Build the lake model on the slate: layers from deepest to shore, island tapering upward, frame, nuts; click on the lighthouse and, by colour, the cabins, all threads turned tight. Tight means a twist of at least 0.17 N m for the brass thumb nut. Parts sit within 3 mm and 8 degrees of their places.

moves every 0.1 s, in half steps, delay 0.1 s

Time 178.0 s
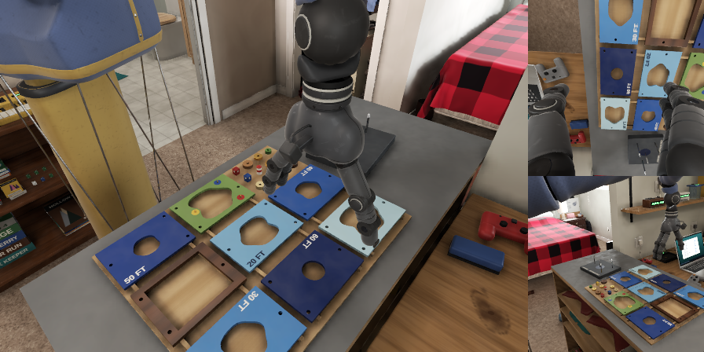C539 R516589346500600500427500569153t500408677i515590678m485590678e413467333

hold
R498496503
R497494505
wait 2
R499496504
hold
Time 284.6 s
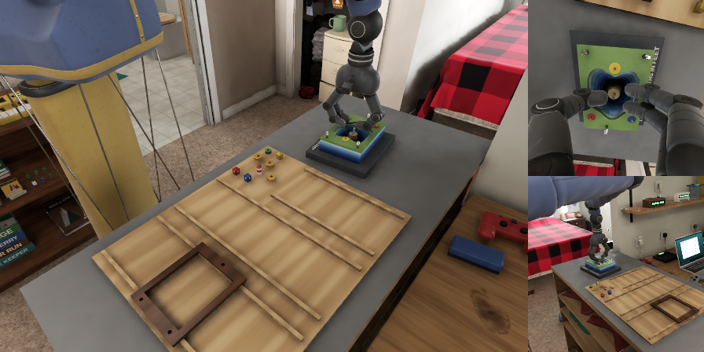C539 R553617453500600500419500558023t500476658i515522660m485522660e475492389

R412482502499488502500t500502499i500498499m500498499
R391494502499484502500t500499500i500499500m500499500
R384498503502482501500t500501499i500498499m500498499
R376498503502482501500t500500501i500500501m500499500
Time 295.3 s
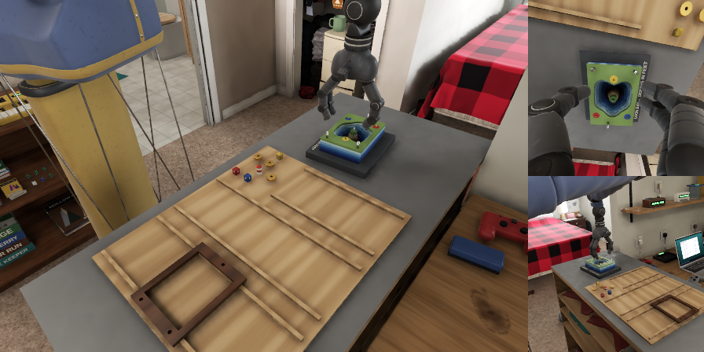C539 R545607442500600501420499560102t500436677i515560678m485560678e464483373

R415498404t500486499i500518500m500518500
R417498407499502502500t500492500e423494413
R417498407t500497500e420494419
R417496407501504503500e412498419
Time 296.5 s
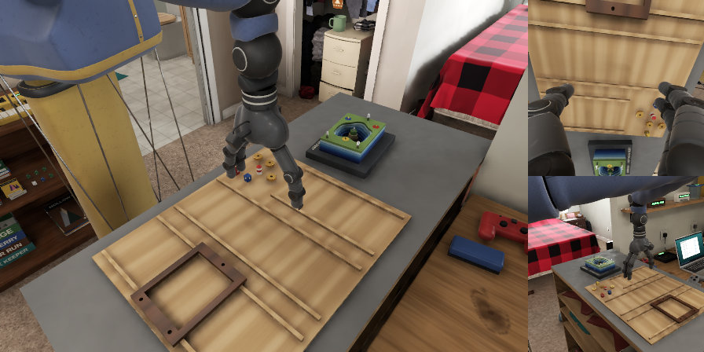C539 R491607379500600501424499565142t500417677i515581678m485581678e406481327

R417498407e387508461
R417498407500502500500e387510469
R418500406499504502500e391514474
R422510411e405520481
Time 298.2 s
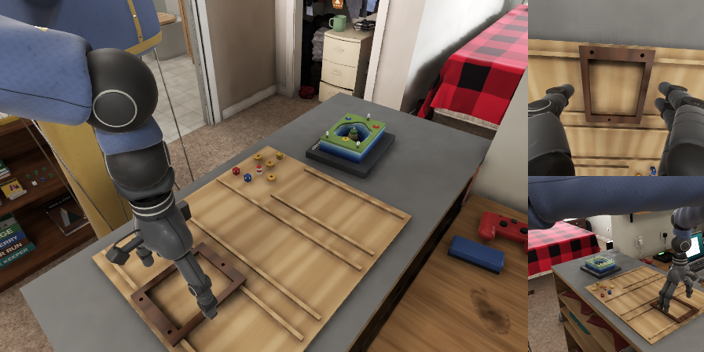C539 R456624338499600501427499568142t500417677i515581678m485581678e361491315

R501496503
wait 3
R499510504
R499522504e506520499
R498530503e501534498
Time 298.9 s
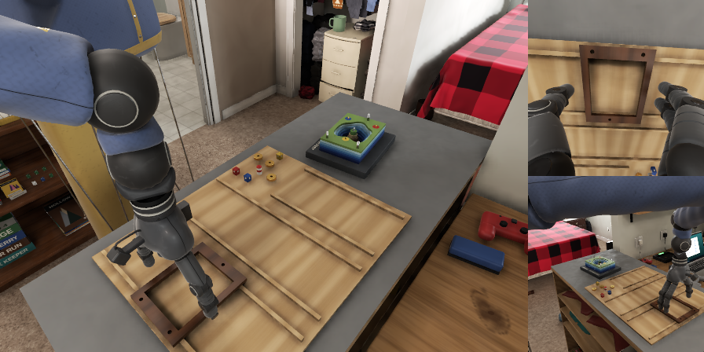C539 R456625338499600501427499568142t500417677i515581678m485581678e362492315

R498530503500498500500e501534498
R498524503
R499518502498500499500t500504500i500496500m500495500
R498510503t500512500i500488500m500488500
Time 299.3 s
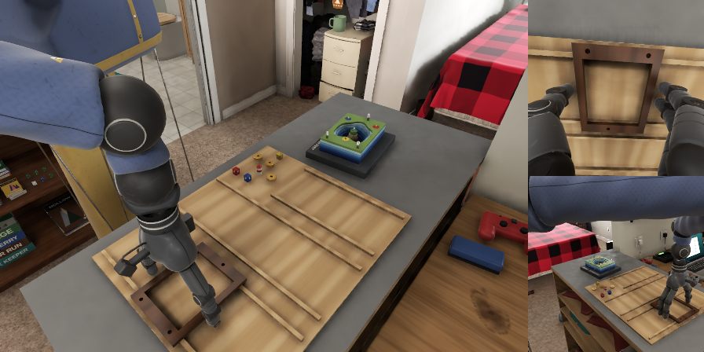C539 R456632338499600502426498568142t500417677i515581678m485581678e362497315

Rm500489500
Rt500507500i500495500m500499500
Rt500503502i500496502m500495502
Rt500515504i500486503m500484503
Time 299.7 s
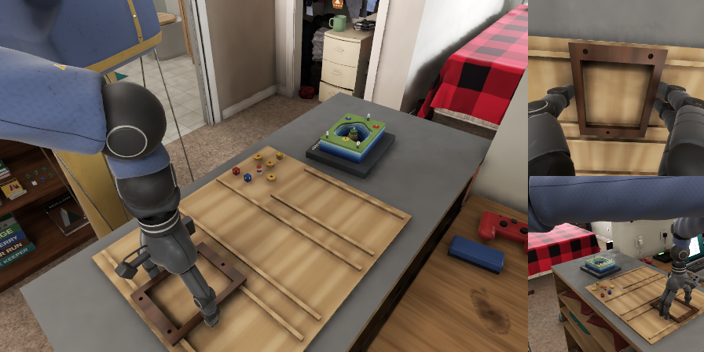C539 R456633338499600501426499568131t500422676i515576678m485576678e363498315

Rt500528504i500476503m500474503
Rt500532502i500474502m500473502
R501498503t500533501i500473501m500472501
R501486503
R501466503
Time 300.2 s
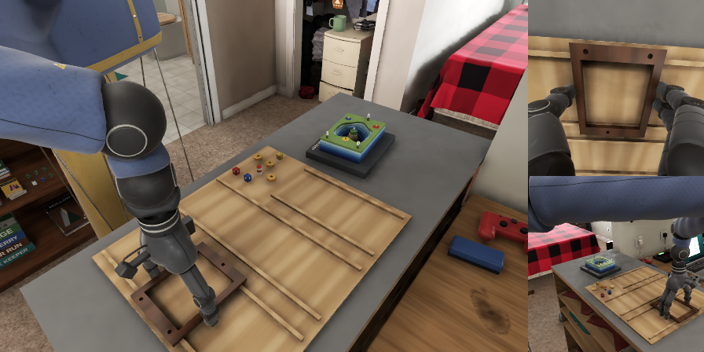C539 R456633338499600501426499568128t500424677i515574678m485573678e363498315

R503436507
R511412517e494466501
R526412536
R547424560501498503500
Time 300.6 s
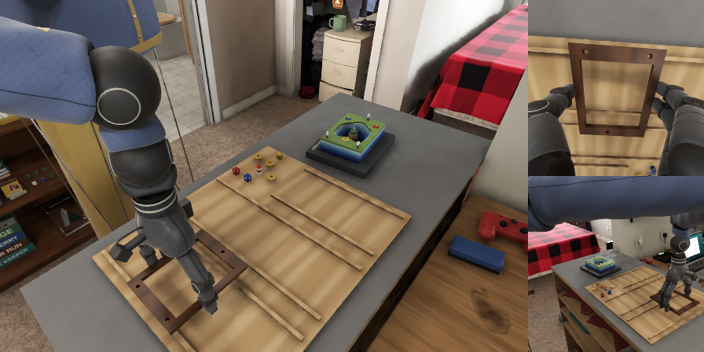C539 R457621339500600501426500568128t500423677i515573678m485573678e360493315

R565450579501496503500
R579476595e603482518
R583490600500498500500e615488525
R581494599500496500500e608492528
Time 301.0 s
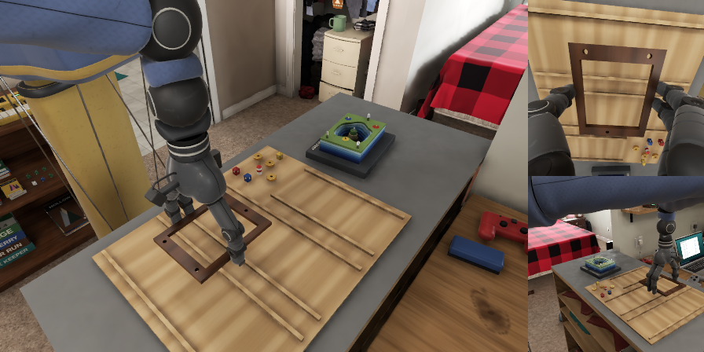C539 R471610355499600501425499567128t500423677i515573678m485573678e378487317

R582496601e608498532
R582496601501498498500e609504538
R580496600501496498500e609502545
R582498601e607504549
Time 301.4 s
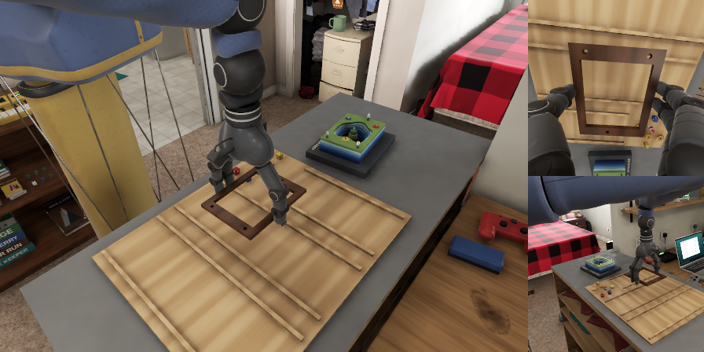C539 R489610376499600501424499565128t500423677i515573678m485573678e403486325

R581498599500498500500e602508552
R583496600501496498500e600506559
R582496601e597510564
R580494600501498498500e594508569
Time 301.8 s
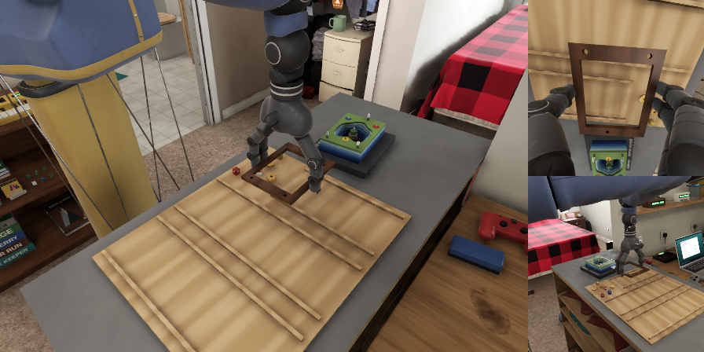C539 R508610398499600501422498563128t500423677i515573678m485573678e428486338

R580498600500496500500e594506576
R581498599
R581496599499498497500
R581496599499496497500
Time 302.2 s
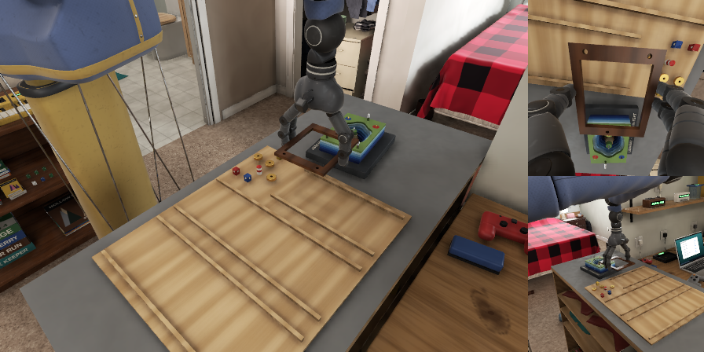C539 R526610420498600501421498561128t500423677i515573678m485573678e449487355

R580496600
R578498599501498498500e574504599
R576500593499498497500e566478603
R567504580499496497500e556482597
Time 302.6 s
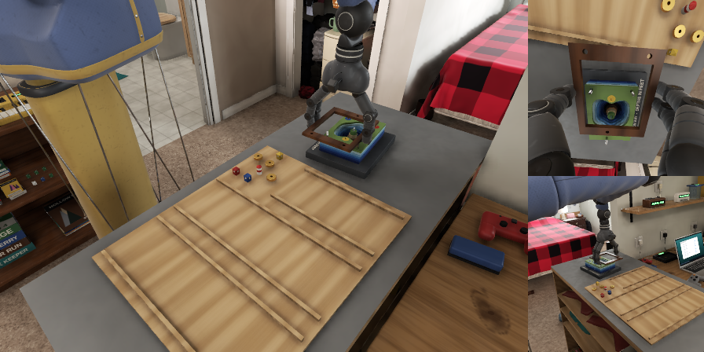C539 R547610443498600501420498560128t500423677i515573678m485573678e470486382

R541510553
R520514528
R504510508
R499502502
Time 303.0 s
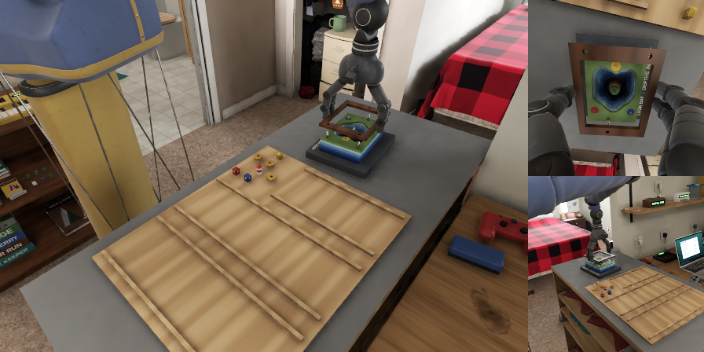C539 R555613453498600501419498558128t500423677i515573678m485573678e475487391

R499498502
hold
hold
hold
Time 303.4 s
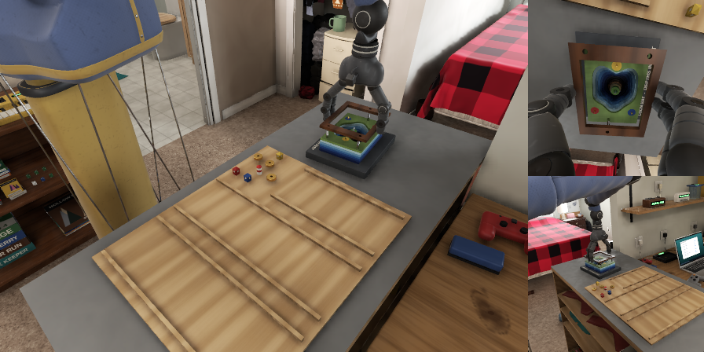C539 R555613453499600501419499558128t500423677i515573678m485573678e476488391

hold
R497498501
hold
hold
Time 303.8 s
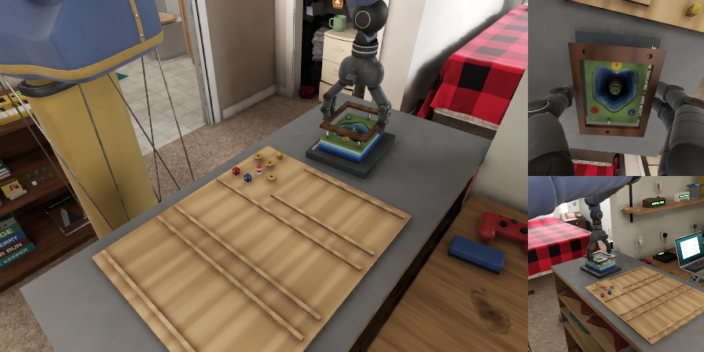C539 R555613453499600501419499558128t500423677i515573678m485573678e475488391

hold
R498500503
R497504505
R498506503
R498504503
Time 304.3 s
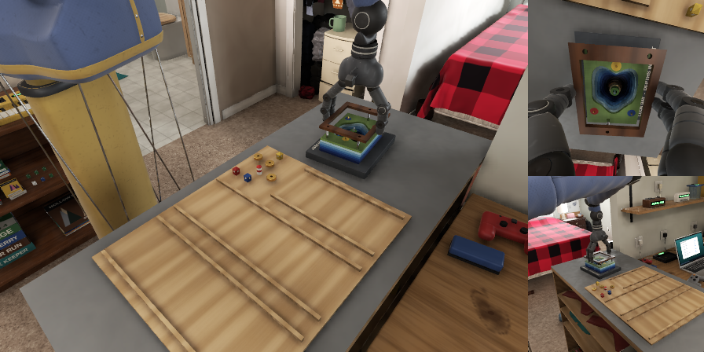C539 R555614453499600501419499558128t500423677i515573678m485573678e475488391

R498504503
R498504503
R499504502
R499502502
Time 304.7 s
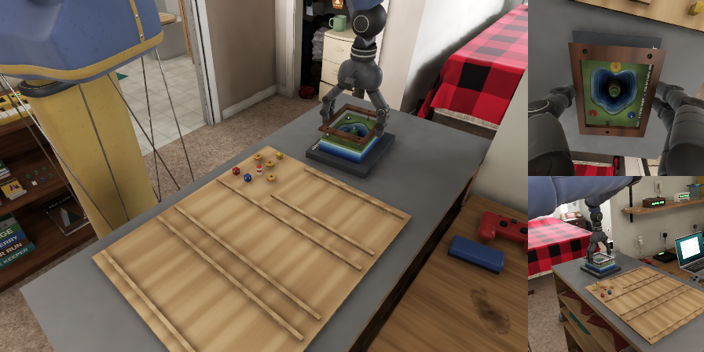C539 R555616453499600501419499558128t500423677i515573678m485573678e476489391

R499502502
hold
hold
hold
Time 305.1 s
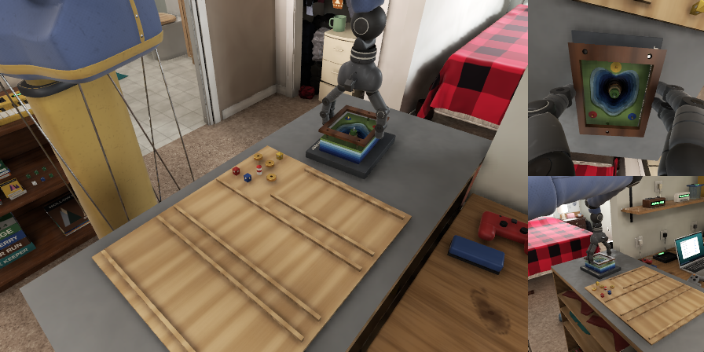C539 R555617453499600501419499558128t500423677i515573678m485573678e476490391

R498504503
R498510503
R499514502
R499514502t500525503i500481502m500480502
Rt500509502i500494501m500493501
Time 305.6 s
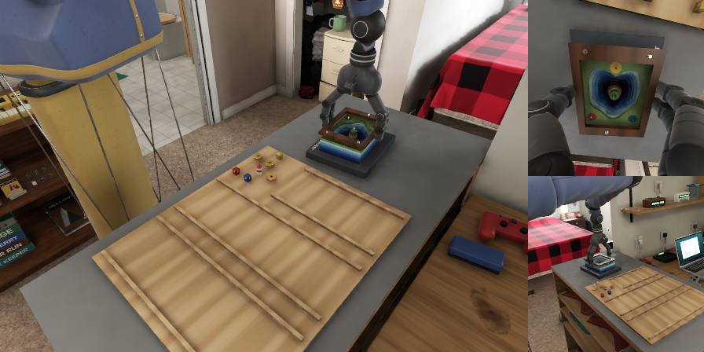C539 R555620453499600501419499558128t500423677i515573678m485572678e476492391

R498500503t500499500i500501500m500501500
Rt500498500i500502500m500502500
Rt500497500i500503500m500503500
Rt500497500i500504500m500504500
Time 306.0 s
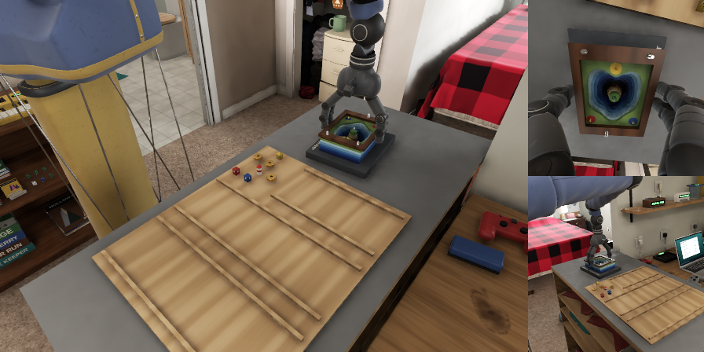C539 R555620453499600501419499558133t500419677i515575678m485575678e476492391

Rt500496500i500506500m500506500
Rt500498500
Rt500501500
Rt500501500
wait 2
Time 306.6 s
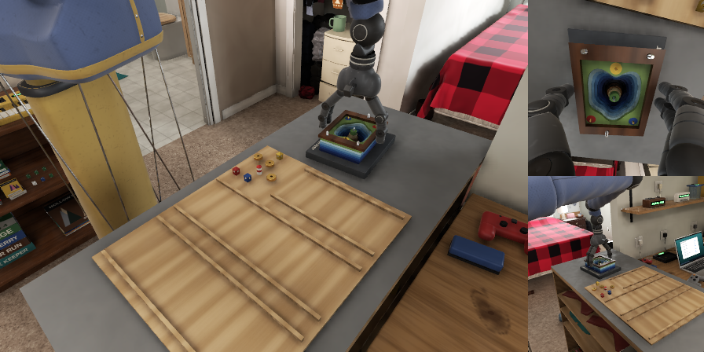C539 R555620453499600501419499558143t500417677i515582678m485581678e476492391

hold
R499484504498500499500
R498468503t500505500i500496500m500496500
R487448501498494499500t500512500i500488500m500488500
R474438500500486500500t500511500i500488500m500488500
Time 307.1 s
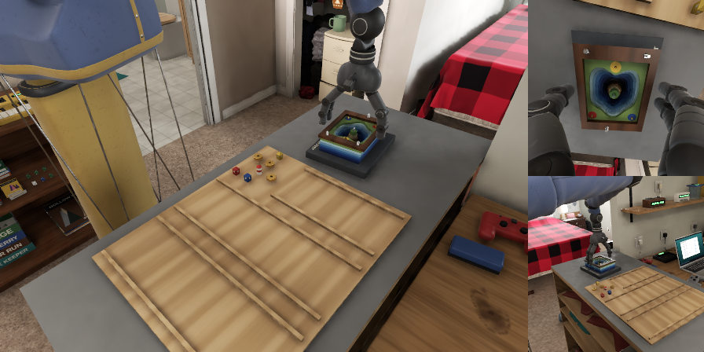C539 R554616453500600500419500558137t500420677i515579678m485579678e476490391

R448450495500472500500t500508500i500489500m500488500e476456467
R420472491500460500500t500505500i500488500m500488500e469464456
R398488488500448500500t500505500i500488500m500488500e459468442
R387496486500442500500t500506500i500488500m500488500e456472440
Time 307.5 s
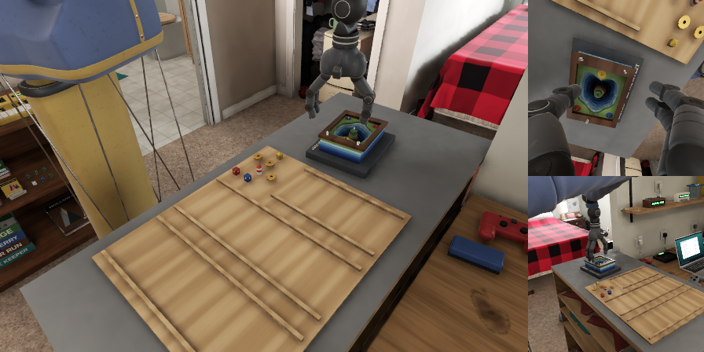C539 R541607451501600500407501536109t500431677i515563678m485562678e470480383

R380500486499438502500t500508500i500488500m500488500e457474445
R382498487501438503500t500509499i500488498m500488497e456476447
R380500486501438503500t500509500i500488493m500488492
R382502487499438502500t500509500i500488487m500487486
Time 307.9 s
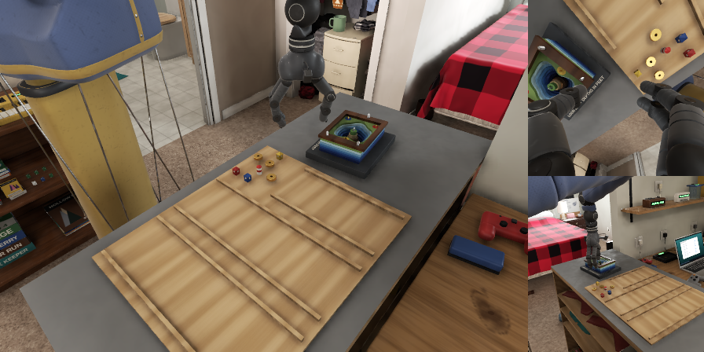C539 R515607448501600500400501490084t500441676i515547677m485547676e460473370

R391518488499444502500t500509501i500488485m500488486
R407536489501452503500t500511494i500489489m500489490
R435556493501466503500t500512489i500490495m500490496e490528482
R462568496499480502500t500511486i500491499e504542493
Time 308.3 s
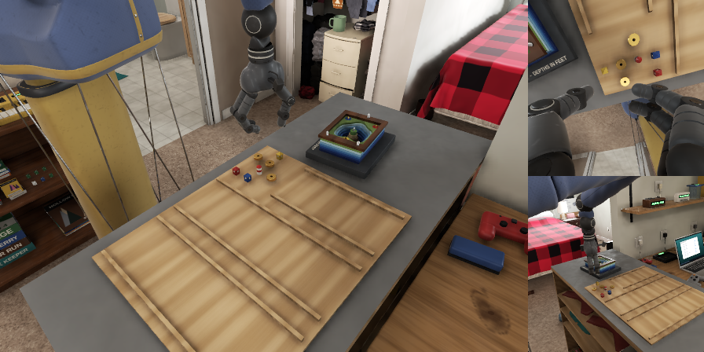C539 R491615444501600500413501450051t500456671i515530660m485529660e452474361

R483556501499490502500t500512488i500495500m500495500e508542496
R494534501t500510492i500496500m500497500
R496516502t500507497
Rt500505499
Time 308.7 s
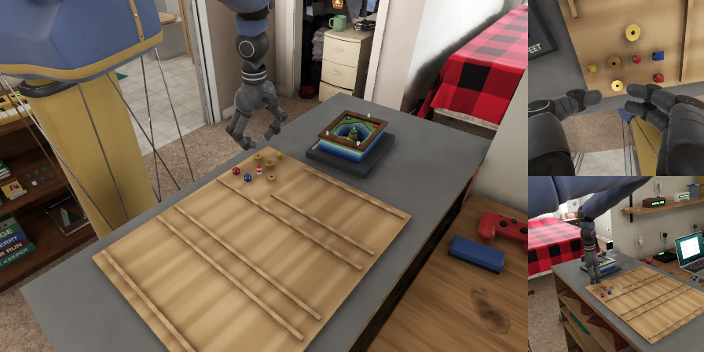C539 R489624444500600500416500446034t500469659i515524660m485525660e453480361

Rt500505500
R501496503t500504500
hold
hold
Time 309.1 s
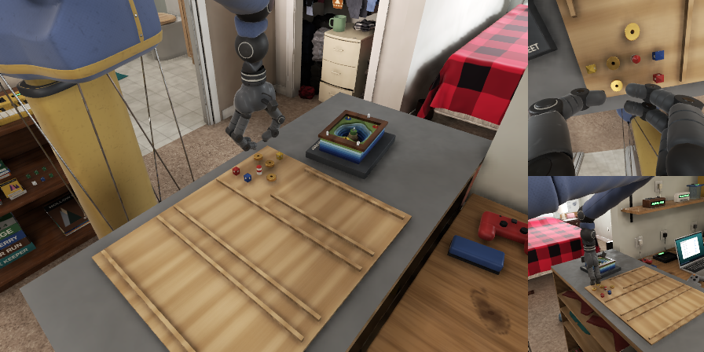C539 R489624444500600500416500446027t500474659i515523660m485524660e453480361

R498510503
R498522503
R498534503
R498540503
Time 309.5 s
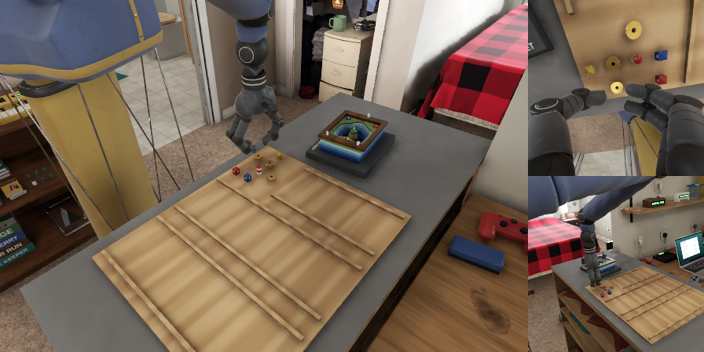C539 R489628444500600500416500446027t500474659i515523660m485524660e454482361

R499538502
R499530502
R498522503
R498514503t500503500i500496500m500496500
